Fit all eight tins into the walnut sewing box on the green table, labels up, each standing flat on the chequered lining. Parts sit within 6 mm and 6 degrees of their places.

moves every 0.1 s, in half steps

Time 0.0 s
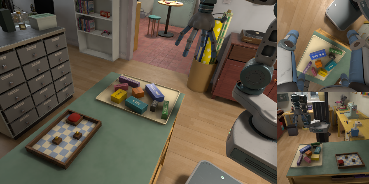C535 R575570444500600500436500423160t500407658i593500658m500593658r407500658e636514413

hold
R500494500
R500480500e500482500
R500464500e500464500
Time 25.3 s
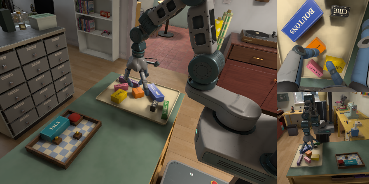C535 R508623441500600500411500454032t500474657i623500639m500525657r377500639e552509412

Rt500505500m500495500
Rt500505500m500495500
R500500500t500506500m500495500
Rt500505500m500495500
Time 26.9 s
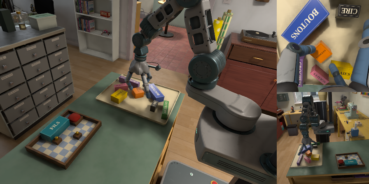C535 R513631447500600500409500458059t500461657i624500638m500539658r376500638e550512418

R505508507
hold
hold
hold
R500510500500502500500t500504500m500494499
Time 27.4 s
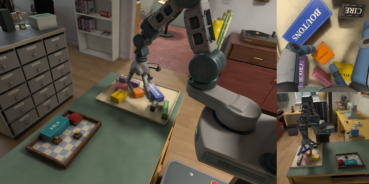C535 R513632448500600500409500458060t500461657i624500638m500539658r376500638e550512419

R500520500
R500520500t500504500m500494500
R500512500t500504500m500495500
R500506500t500504500m500496500
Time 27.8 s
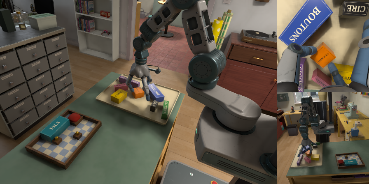C535 R513636448500600500409500459049t500465657i624500638m500533657r376500638e548514421

Rt500504500m500501500
Rt500501500m500499500
Rt500504498i498500502m500492497r501500501
Ri496500504m500491497r503500503
Ri495500504r504500504
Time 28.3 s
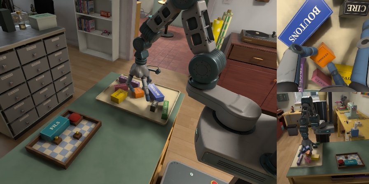C535 R513636448500600500409500459044t500468657i622500640m500531657r377500640e548514421

Rt500504499i494500505
Ri496500503m500493498r503500502
Ri496500503
Rr502500501
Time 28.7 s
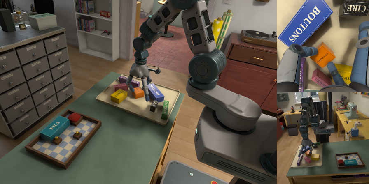C535 R513636448500600500409500459044t500468657i616500644m500531657r381500642e548514421

R500496500r504500503
R500490500
R500478500i499500501m500494498
R498468499t500503500i498500502m500495499r503500502
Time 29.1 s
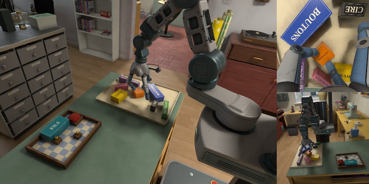C535 R513633448500600500409500459034t500471656i615500645m500524655r385500645e549513420

R494458490500498500500t500504499i497500502m500495499r503500503
R484454479500494500500t500501502i509500492m500501503r491500493
R470456461500490500500t500501502m500502503
R465466454500488500500t500501502m500501503
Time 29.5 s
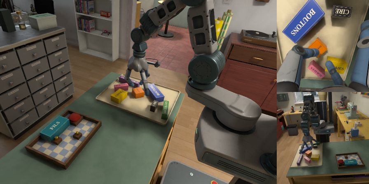C535 R509624442500600500411500455031t500474657i621500640m500524657r378500640e552509414

R477482469t500504500m500497501
Rt500505500m500496500
Rt500505500m500495500
R500500500t500505500m500495500
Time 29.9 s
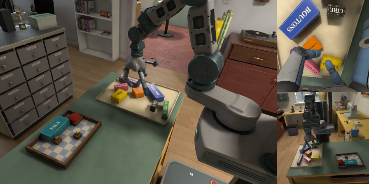C535 R507622440500600500412500453021t500479658i624500638m500520657r376500639e552509411

Rt500505500m500495500
Rt500505500m500495500
Rt500505500m500495500
Rt500505500m500495500
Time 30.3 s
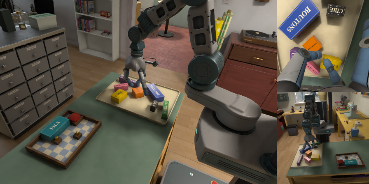C535 R507622440500600500412500453010t500485658i624500638m500514657r376500639e552509411

Rt500505500m500495500
Rt500505500m500495500
Rt500505500m500495500
R505504504t500487500m500513500
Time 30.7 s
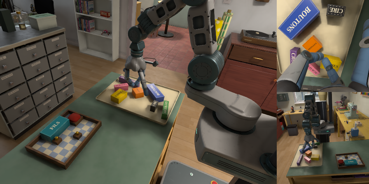C535 R507622440500600500412500453000t500491658i624500638m500509658r376500639e552509411

R510514512500502500500t500474500m500527500
R519528525500506500500t500476499m500529499
R526542537500508500500t500482500m500520500
R528544538500508500500
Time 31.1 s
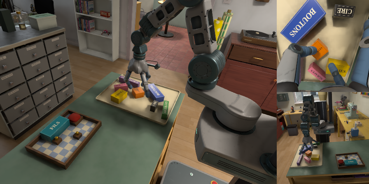C535 R511629445500600500410500456054t500464658i624500638m500537658r376500639e551510416

R521532526500506500500m500504500
R512516512t500498500
R505506504
hold
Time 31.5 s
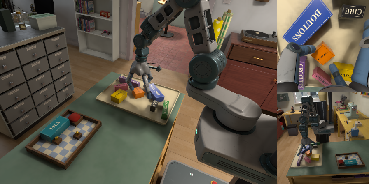C535 R514633448500600500409500458059t500461658i624500638m500539658r376500639e550512420

hold
hold
R500510500500502500500t500506500m500495500
R500520500
R499520502t500506500m500495500
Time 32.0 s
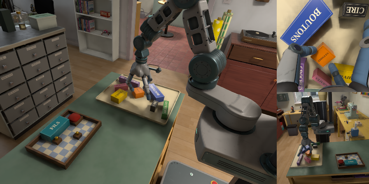C535 R514635448500600500409500459051t500466658i624500638m500535658r376500639e549513420

R500512500t500506500m500495500
R500504500t500506500m500495500
Rt500501500m500499500
Rt500505498i499500501m500491497r501500501
Rt500505497i498500502r503500502
Rt500507498m500490497r504500503
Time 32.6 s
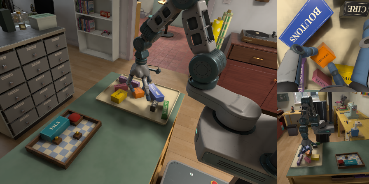C535 R513636448500600500409500459045t500469658i623500638m500533657r377500639e548514421

Ri497500503r504500503
Ri496500503r505500504
Ri496500504
Ri495500504r504500503
hold
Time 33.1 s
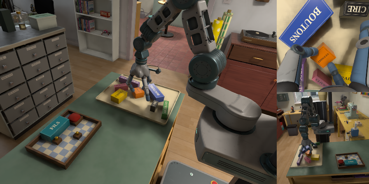C535 R514636448500600500409500459043t500470658i618500643m500532657r383500644e548514421

R500498500
R500492500i498500502r501500501
R500480500
R498468499t500504498i498500502m500494498r502500502
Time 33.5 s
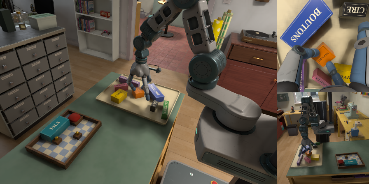C535 R513634448500600500409500459031t500475656i616500645m500525655r385500645e549513420

R494456490500498500500t500505498i499500500m500494498r503500502
R484452479500494500500i502500499m500494498r504500503
R477462469500492500500t500500502i510500492m500502503r490500492
R484482479m500503504
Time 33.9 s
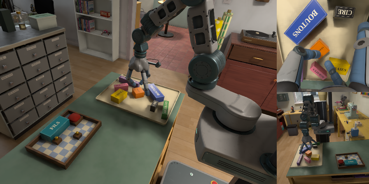C535 R511625444500600500410500456022t500479655i617500644m500520654r386500647e553509414

R493496492t500499503m500503504
Rt500502501m500498501
Rt500504500m500495500r498500498
Rt500505500m500495500
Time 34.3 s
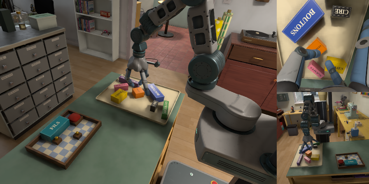C535 R510625443500600500411500455023t500479657i624500639m500521657r377500639e552509414

Rt500505500m500495500
Rt500505500m500495500
Rt500505500m500495500
Rt500505500m500495500
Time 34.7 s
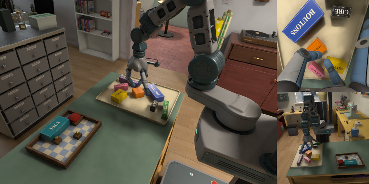C535 R510625443500600500411500455011t500485657i624500638m500515657r376500638e552509414

Rt500505500m500495500
Rt500505500m500495500
Rt500499500m500502500
R503506504t500482500m500517500
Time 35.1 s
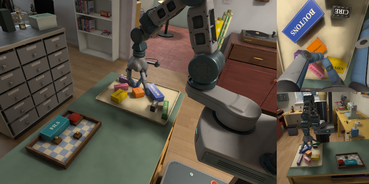C535 R510625443500600500411500455001t500490658i624500638m500511658r376500638e552509414

R507512508500502500500t500475500m500528500
R513524515500504500500t500475500
R516534521500506500500
R515532520
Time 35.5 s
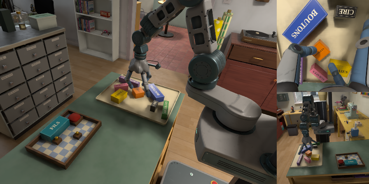C535 R512629446500600500409500458054t500463658i624500638m500536658r376500638e551511417

R509522513500502500500
hold
R502502501
R502500501
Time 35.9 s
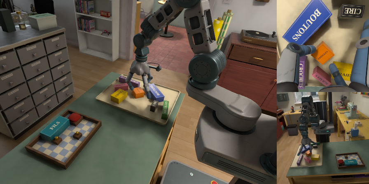C535 R513632448500600500409500458058t500461658i624500638m500539658r376500638e550512419

hold
hold
R500510500500502500500t500505500m500495500
R500520500
R499520502t500505500m500495500
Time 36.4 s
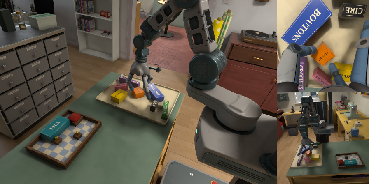C535 R514634448500600500409500459052t500465658i624500638m500536658r376500638e549513420

R500512500t500505500m500495500
R500504500502500501500t500505500m500495500
Rt500505500m500495500
Rt500503499m500495498
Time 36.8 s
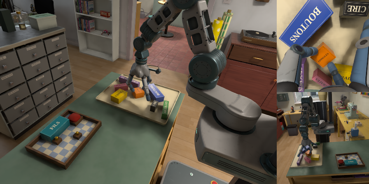C535 R513636448500600500409500459044t500469658i624500638m500532658r376500638e548513421

Rt500505497i498500502m500491496r502500502
Rt500507497i497500503m500489496r503500503
Ri496500503r504500504
R500502500t500505499i496500503m500493498r504500503
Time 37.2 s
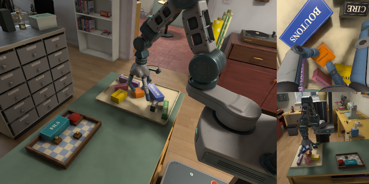C535 R513635448500600500409500459034t500473656i620500641m500526656r379500641e548513421

Rt500505499i496500503m500493498r504500503
Rt500506498i493500505m500491497r504500503
Rt500506498i493500505m500490496r507500505
Rt500507498i493500505m500489496r507500505
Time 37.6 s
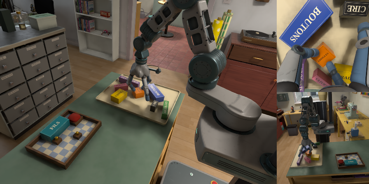C535 R513635448500600500409500459034t500473656i614500646m500526656r385500645e548513421

Rt500508497i494500504m500488495r507500505
Ri495500504m500486494r507500505
Rt500509496i494500504m500485494r507500504
Rt500510496i494500504m500484493r506500504
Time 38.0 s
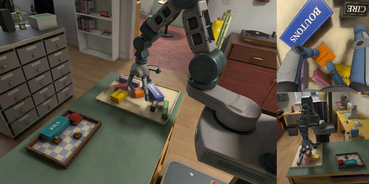C535 R513635448500600500409500459034t500474656i608500651m500526656r393500651e548513421

R500500500t500511495m500483492r505500503
R500496500t500512495i495500502m500481492r505500503
R500486500i496500502m500480491
R500472500i496500502r504500502
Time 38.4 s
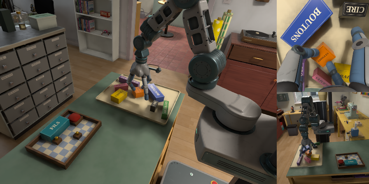C535 R513634448500600500409500459034t500474656i602500653m500526656r398500654e549513420

R496460494i496500502
R489454486500496500500
R477454469500492500500i497500501r503500501
R463460453500488500500
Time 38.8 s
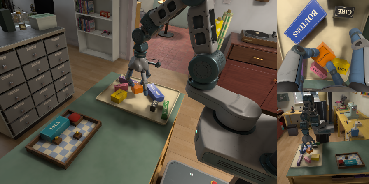C535 R510624444500600500410500456034t500474656i598500655m500526656r401500655e553509415

R448472433498484499500
R435486415499478497500
R425496403501476498500
R420500399500476500500
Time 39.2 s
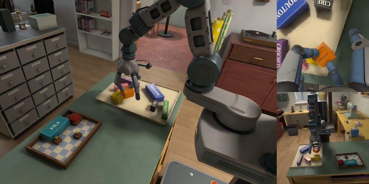C535 R496622426501600501418501443034t500474656i598500655m500526656r402500656e547509405

R423500398499474502500
R425500399499474502500
R423500398500474500500
R422500400500476500500
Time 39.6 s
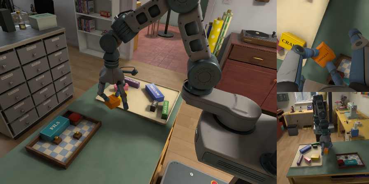C535 R480622405501600500430501428034t500474656i598500655m500526656r402500656e537512395

R422500400499476502500
R424498401499474502500
R425500399500474500500
R422502400500476500500
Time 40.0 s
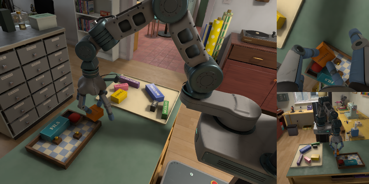C535 R464622384501600501444501417034t500474656i598500655m500526656r402500656e526517384

R424502401499476502500
R425504403499476502500
R434506412499478502500
R446508429499482502500
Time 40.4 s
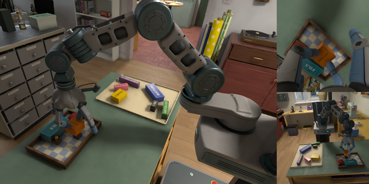C535 R449623364501600500459501409034t500474656i598500655m500526656r402500656e515526373

R462506450499486502500
R476504471499492502500
R486502484
hold
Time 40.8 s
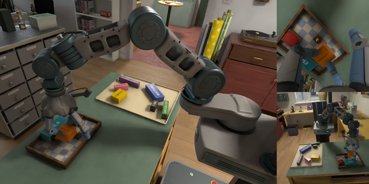C535 R444624358500600500463500407034t500474656i598500655m500526656r402500656e511531368

hold
hold
R502502501
R502506501499498502500
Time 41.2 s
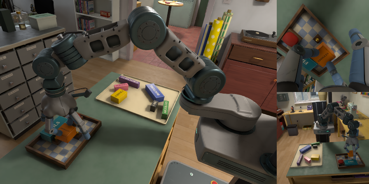C535 R445624358500600500463500407034t500474656i598500655m500526656r402500656e511531368

R500512500
R500518500
R500524500
R500530500
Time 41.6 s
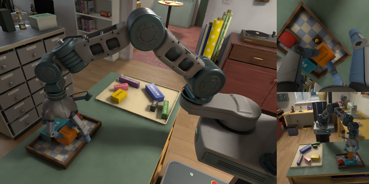C535 R444628358499600500464499407034t500474656i598500655m500526656r402500656e510532368

R500530500
R500528500
R500520500
R500512500
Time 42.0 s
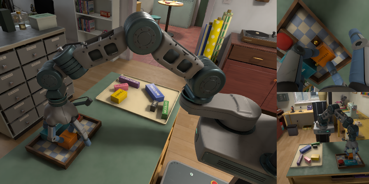C535 R444633358499600500464499407034t500474656i598500655m500526656r402500656e508535368

R500506500
hold
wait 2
Rt500511495i502500499m500482492r498500499
R500496500t500504498i513500493m500492496r488500494
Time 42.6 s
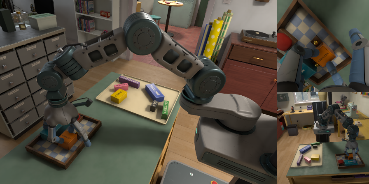C535 R444634358499600500464499407034t500474656i598500655m500526656r402500655e508535368

Rt500496500i517500490m500503500r482500489
Rt500493501i521500487m500507501r480500487
R502494501t500492502i517500488m500508502r484500488
R501488503t500495501
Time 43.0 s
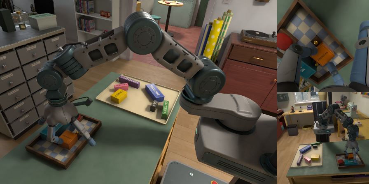C535 R445633358499600500464499407046t500467657i620500642m500532657r381500642e508535368

R506480514t500499500i506500495r493500494
R513476529500502500500m500501500r496500497
R524480552
R534488572501502498500
